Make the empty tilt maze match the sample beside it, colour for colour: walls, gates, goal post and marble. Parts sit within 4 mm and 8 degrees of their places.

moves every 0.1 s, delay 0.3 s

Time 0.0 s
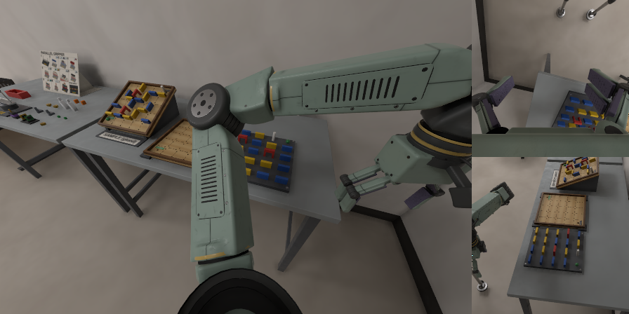C541 R571570295500600500400500506120e492539328

hold
B501501499
B503505497
B506511494
B508517491
B511522488
B514526486
B517531483
B518534481
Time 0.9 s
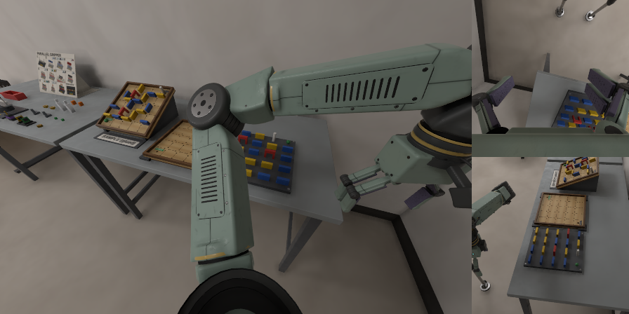C541 R571570295500600500400500506120e492538328

B520537479
B522540478
B523542477
B524544476
B523543476
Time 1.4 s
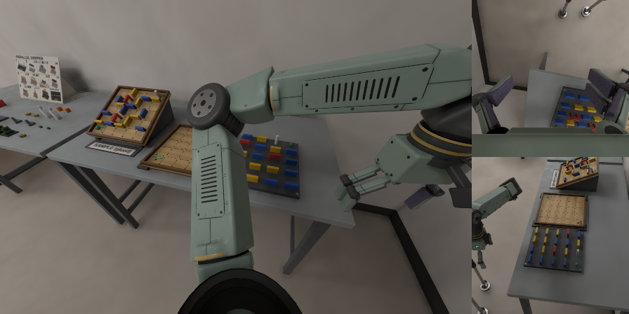C541 R571570295500600500400500506120e492539328

B523544476
B523543476
B523541477
B522539478
B520536480
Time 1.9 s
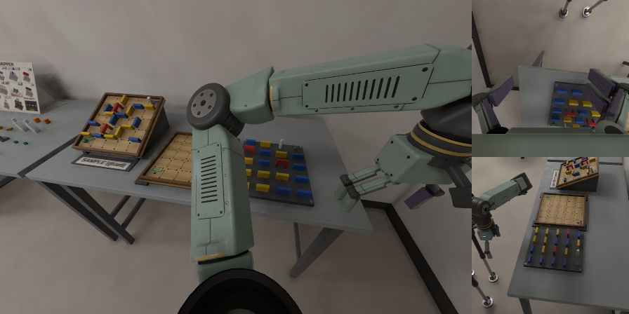C541 R570570295500600500400500506120e492539328

B517533482
B515529484
B513525486
B511520489
B507514492
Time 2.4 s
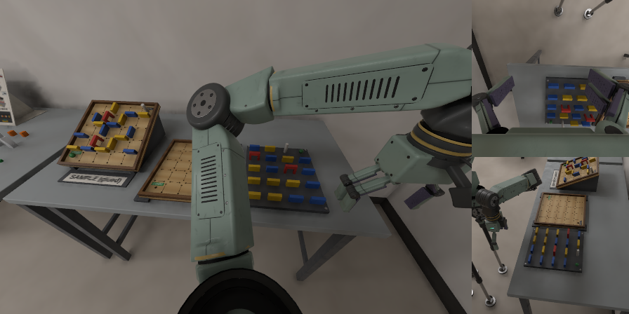C541 R571570295500600500400500506120e492538328

B504508495
hold
hold
hold
hold
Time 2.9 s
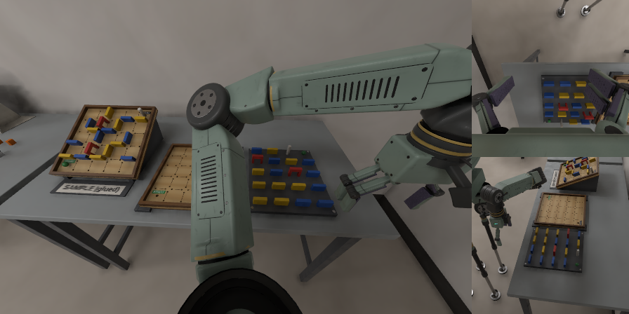C541 R571570295500600500400500506120e492539328

R499500502500499500460
R496501509500495500460
R492502518500491500460
R487504529500486500460
R483505537500482500460
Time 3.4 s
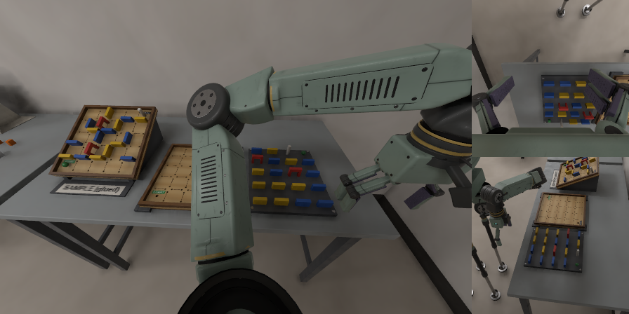C541 R570570295500600500400500506120e492539328

R481505542500481500460
R480505544500481500460
R479506546501481500460
R479507545501481500460
R479507545500480500460
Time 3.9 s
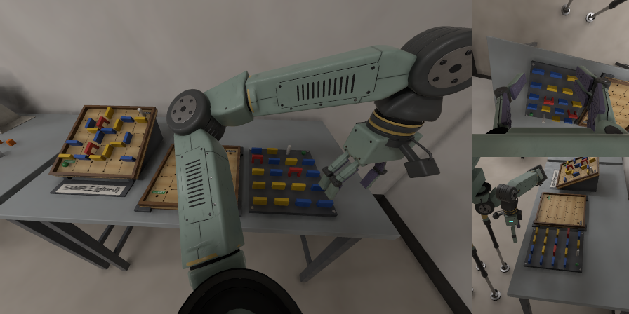C541 R564572310500600500402500480082e480542327

R480507545500480500467
R480507545501481501500
R480507544501481501500
R479508545501481500500
R480509545501481500500
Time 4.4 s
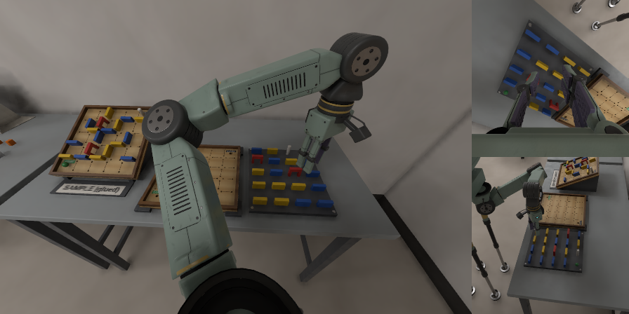C541 R553575334501600499415500447037e468546324

R480509544501481500500
R480510545501481500500
R480511545501481500500
R481512545501480500500
R481513544501480500500
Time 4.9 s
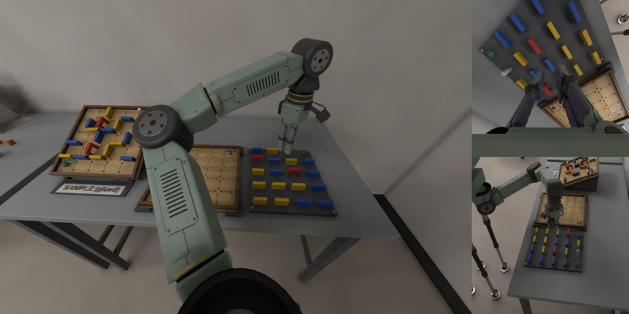C541 R542580358500600499438499422022e464548323

R481515543501480500500
R483518541501481500500
R485521537501481501500
R490521526501484501500
R495517514501488500500
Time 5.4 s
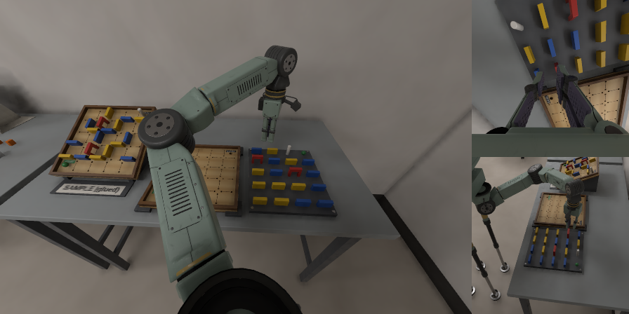C541 R532586380500600499469499405022e465551325

R499510506
R500504502501498500500
hold
hold
hold
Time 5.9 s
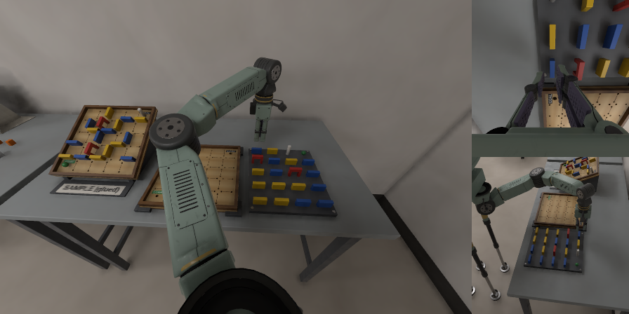C541 R527595392500600499494499400022e468554327

hold
R498509498
R495518496
R495524497500499500500
R497522498
R499520499
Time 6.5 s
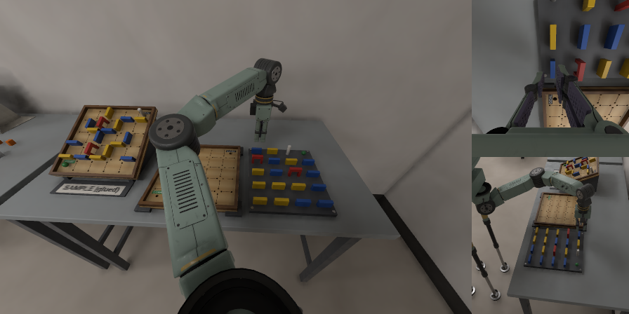C541 R526597392500600500494500400022e467555327

R500518500
R500514500
R500510500
R500506500
R500503500
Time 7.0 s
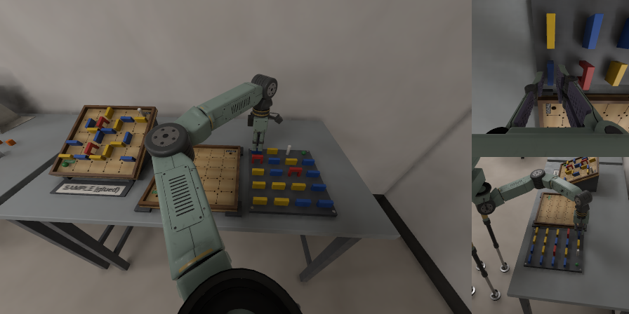C541 R525608391500600500494500400022e463560327

hold
hold
R500500500500500500478
hold
hold
hold
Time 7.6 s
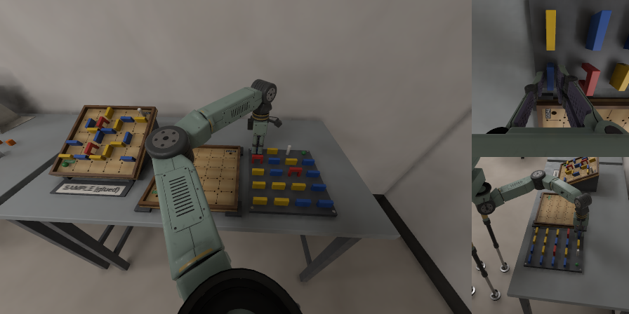C541 R525611391500600500494500400022e463562327

hold
hold
hold
hold
R500496500
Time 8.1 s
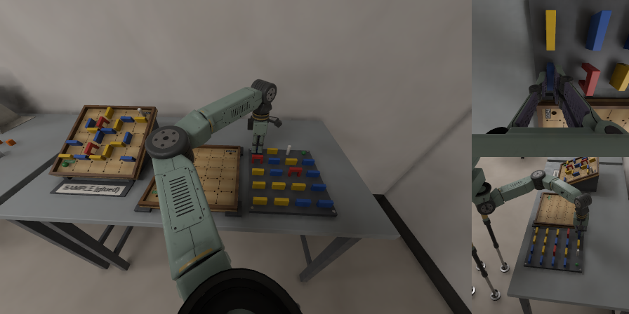C541 R525611391500600500494500400011e463562327

R500489500
R498480499
R496473498
R487470495
R475470490
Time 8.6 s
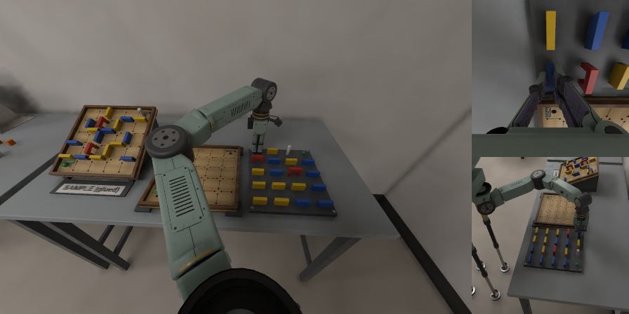C541 R525609391500600500494500400011e463561327

R462477485
R453487482
R447496481
R445499479
R445500479e464492463
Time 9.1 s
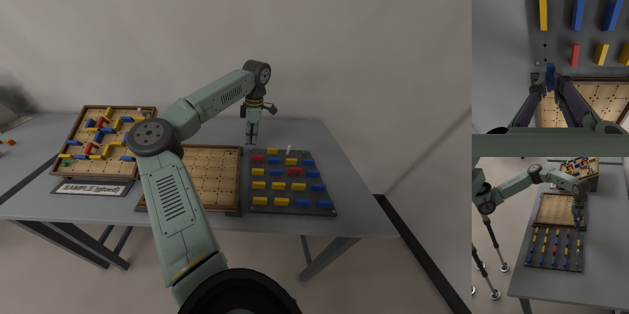C541 R515595387500600501494501400011e456554321

R446500479e468489462
R445500479e470495462
R445500479
R444501479
R446500479
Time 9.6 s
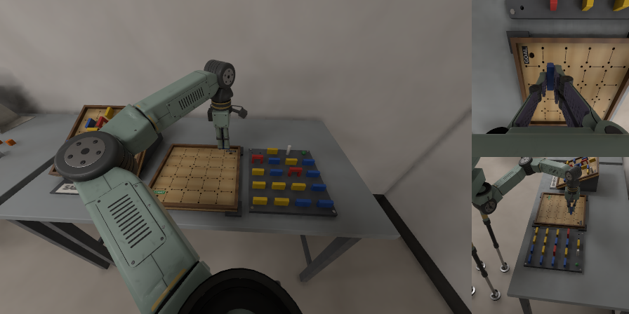C541 R487594377500600501494501400011e437552304

R446500479
R446500480e484496463
R448502480e488491464
R452505481e490495468
R460511485
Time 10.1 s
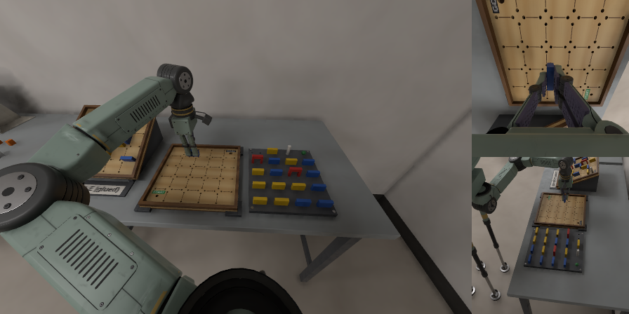C541 R459594366500600501494501400011e424554285

R470518489
R482521494
R493518497
R498513499
hold
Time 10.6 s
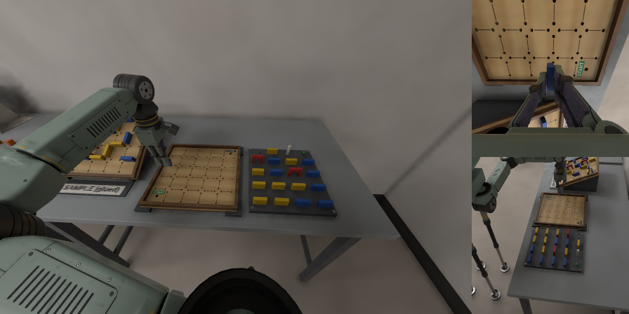C541 R436598357500600500494500400011e418554270

hold
hold
hold
R501507499
R501513499
R501515499500500499500
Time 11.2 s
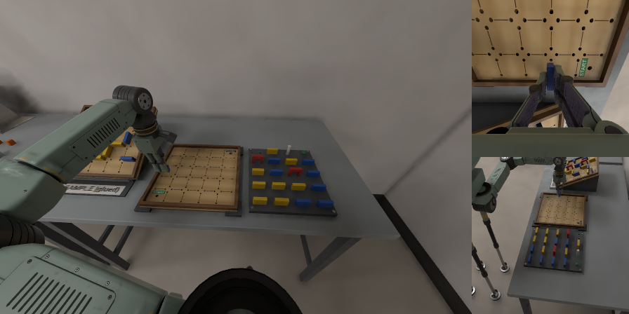C541 R434604356500600500494500400011e417557269

R500512500
R500510500
R500508500
R500505500
hold
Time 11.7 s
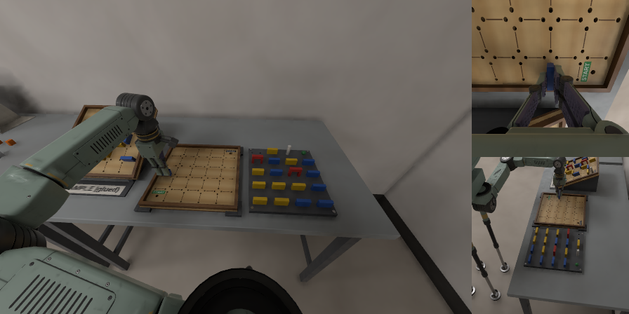C541 R434609356501600500494500400011e416560268

hold
R500501500500500500511
hold
hold
hold
hold
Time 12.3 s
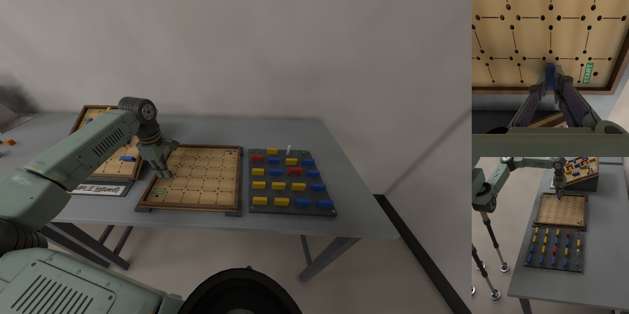C541 R434611356500600500494500400011e416560268

hold
R500495500
R500487500
R507480499
R518478497
R532483495
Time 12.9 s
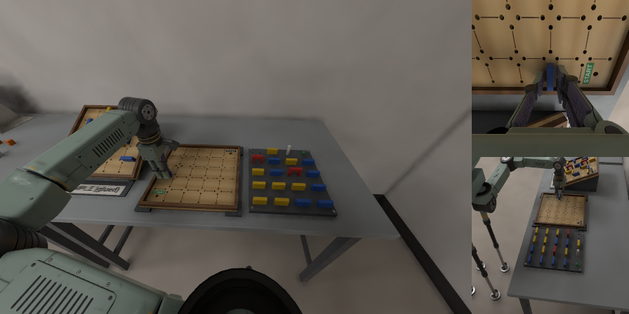C541 R434611356500600500494500400022e416560268

R544490494
R551496493
R554498492
R554500491
R556501491
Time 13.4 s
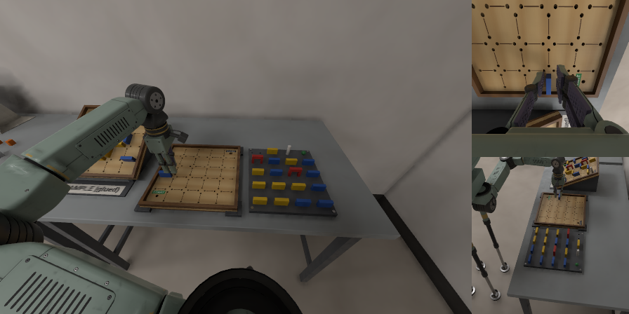C541 R446602354500600500494500400022e418555269

R555500492
R555500492
R554500492
R555500492
R554500492
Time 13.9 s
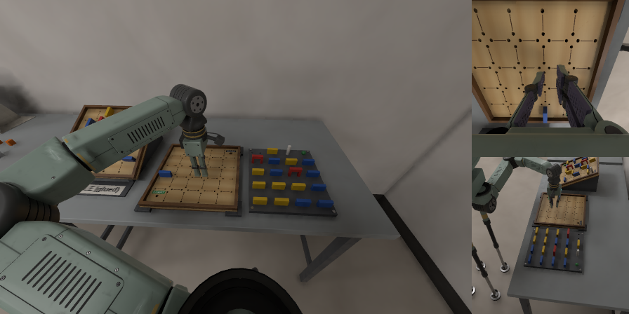C541 R475602350500600500494500400022e421551277

R555500492
R553501492e521503535
R550503492e522508536
R541506494e520505529
R530509495
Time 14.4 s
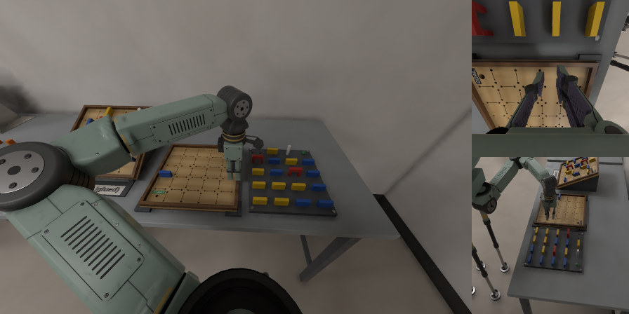C541 R503602345500600500494500400022e431546292

R517508497
hold
hold
R500500500
hold
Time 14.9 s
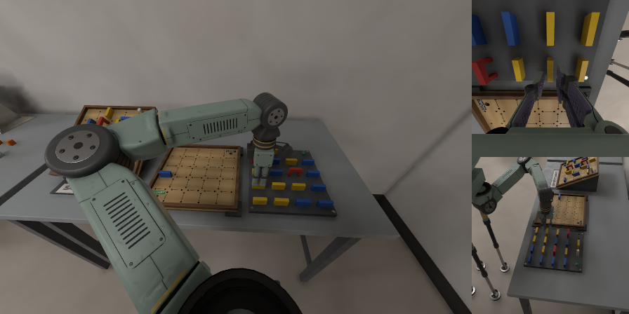C541 R522605342500600500494500400022e440548305

R500504500
R499510501
R499514501
R500513500
R501509499
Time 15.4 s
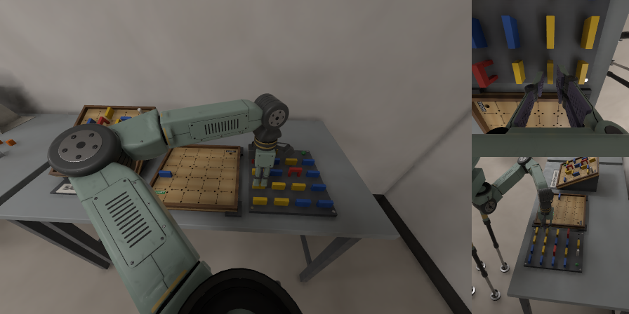C541 R522606342500600500494500400022e440548305

R500505500
hold
hold
R500500500500500500478
hold
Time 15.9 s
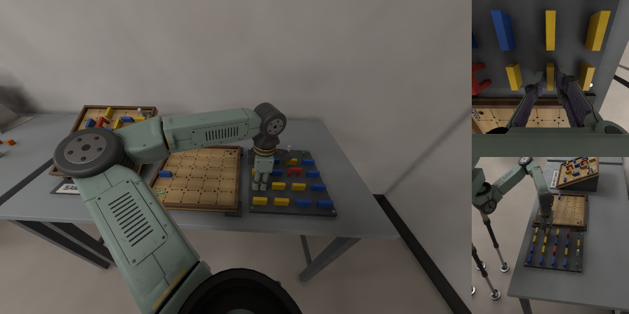C541 R522611342500600500494500400022e439550306

hold
hold
hold
hold
R500499500
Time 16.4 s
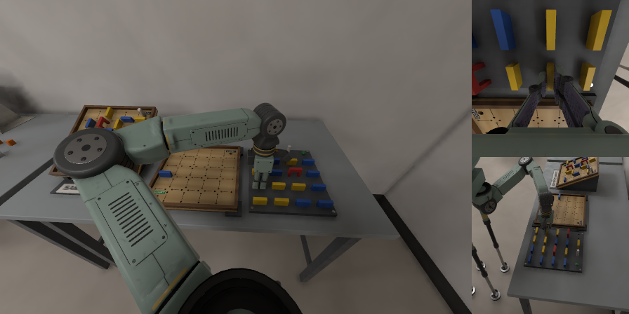C541 R522611342500600500494500400011e439550306

R500493500
R499485500
R495477500
R488473499
R474476500
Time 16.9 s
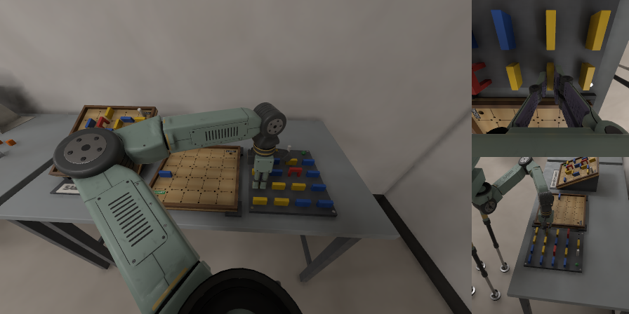C541 R522610342500600500494500400011e439550306

R460482500
R449490499
R445496498
R443500499
R443500499
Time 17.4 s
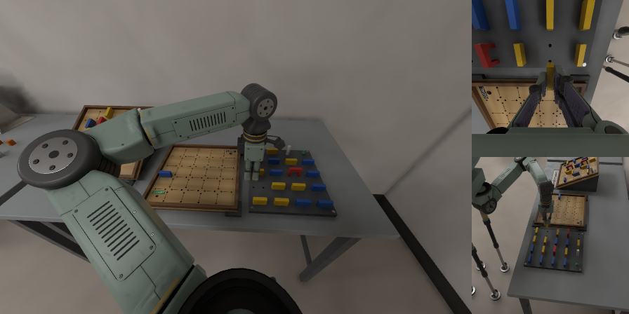C541 R512598342501600500494501400011e434547297

R443500499
R443500499e485508465
R443500499e490495462
R442500499e492494463
R443500499e493501470
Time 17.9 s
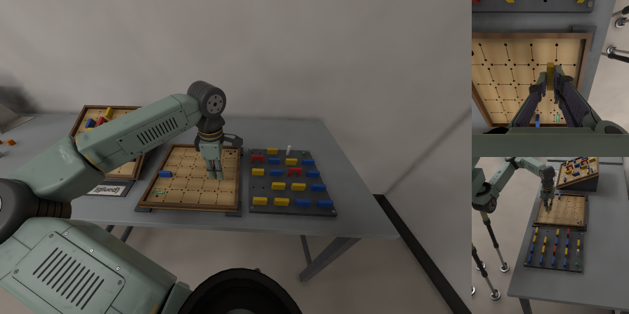C541 R483597342501600500494500400011e421554278

R443501500e494506476
R446502500e496504480
R450503499e499495480
R460507499e500493484
R469510500e499500490
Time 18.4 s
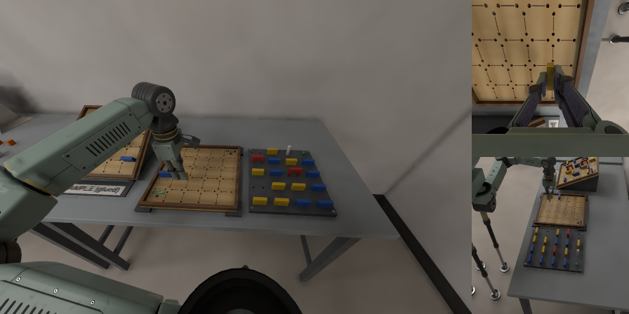C541 R453597341501600500494500400011e416555261

R482513500e498506495
R493514500
R499509500
hold
hold
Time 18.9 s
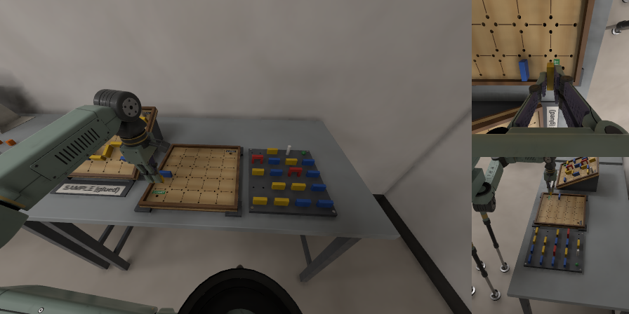C541 R434602341501600500494500400011e415555254

R500507500
R500514500
R500515500
R500512500
R500510500
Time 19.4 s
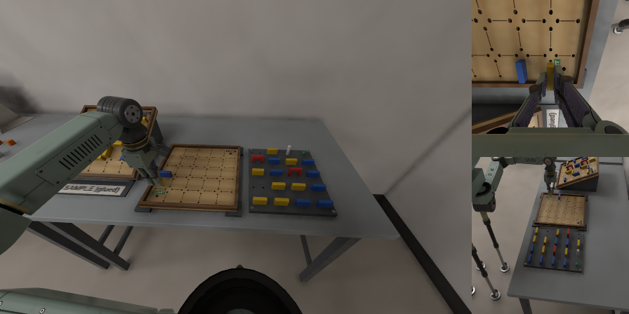C541 R433606341500600500494500400011e414556254

R500509500
hold
hold
R500502500500500500511
hold
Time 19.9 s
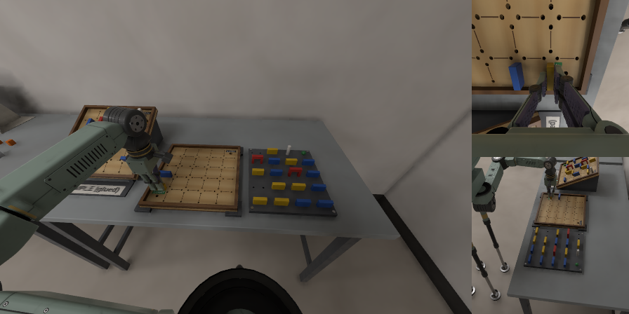C541 R433611341500600500494500400011e414559253

hold
hold
R500498500
R500491500
R502483500
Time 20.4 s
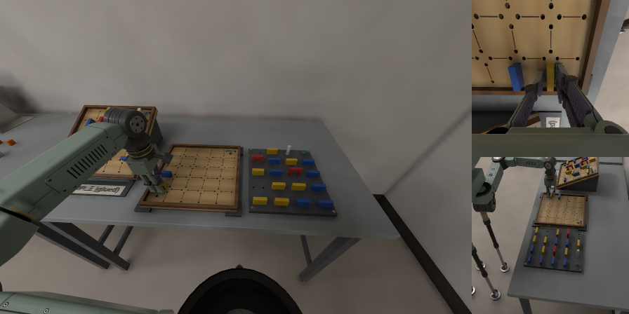C541 R433612341500600500494500400022e414560253

R512478502
R524479505
R538486508
R548492510
R554497511
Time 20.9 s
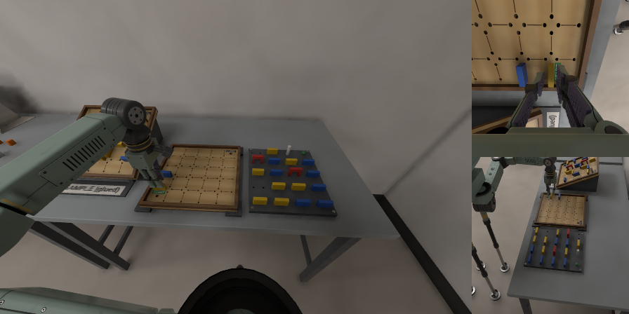C541 R436605342500600500494500400022e415557254

R555499511
R558500511
R556500511
R557500512
R556500511
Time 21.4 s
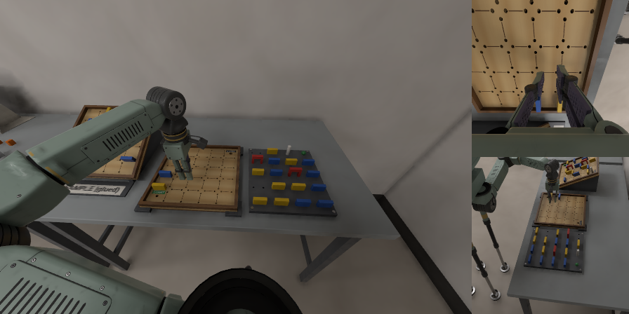C541 R462602347500600500494500400022e418551267

R556500511
R557500511
R556500511e525505543
R555501511e527510544
R553502511
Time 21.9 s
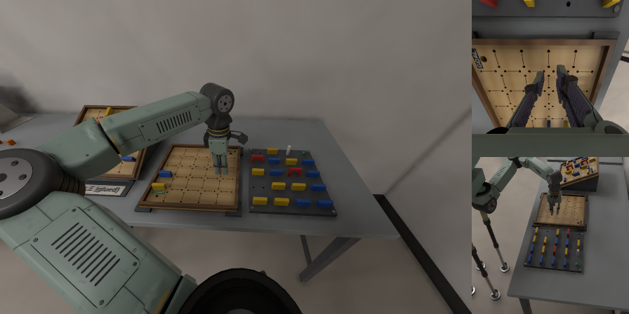C541 R492602353500600500494500400022e427547287

R546504510
R535507507
R524509504
R511507502
R503503501
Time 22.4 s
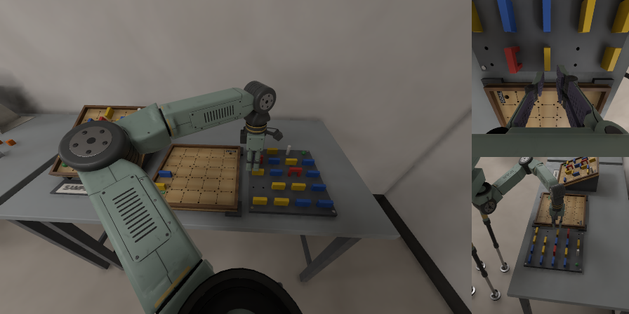C541 R519603358500600500494500400022e442548307

hold
hold
R500506500500501500500
R500512500
R500514500
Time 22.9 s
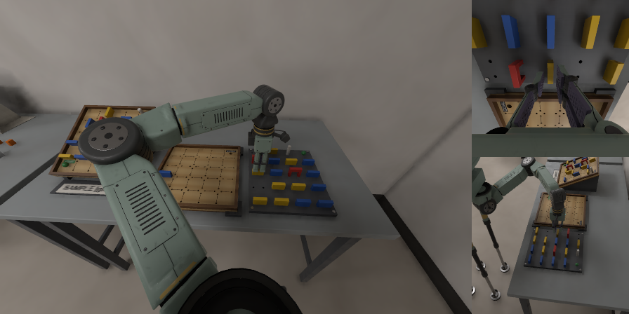C541 R523605359500600500494500400022e446548311

R500511500
R500507500
R500504500
hold
hold
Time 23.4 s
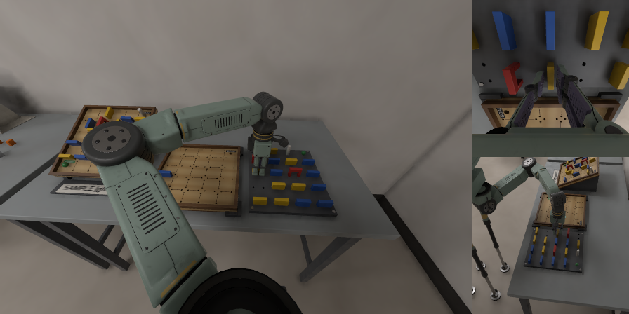C541 R523610359500600500494500400022e446550312

R500500500500500500478
hold
hold
hold
hold
